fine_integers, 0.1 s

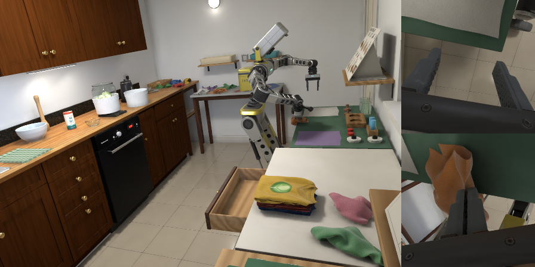R 320 -161 847, -2 63 -77, 2 -77 -63, 2. L 379 303 949, 0 -21 -98, -100 -1 0, 66. Base. Camera 567 -2294 1501, -41 86 -31, 91 39 -14
32049,-16103,84662,-24550,-372,121,179,37861,30348,94922,21165,-21025,2196,6600,0,0,0

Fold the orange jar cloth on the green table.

32148,-17027,84142,-24288,-371,115,0,37865,30347,94918,21165,-21026,2193,6600,0,0,0
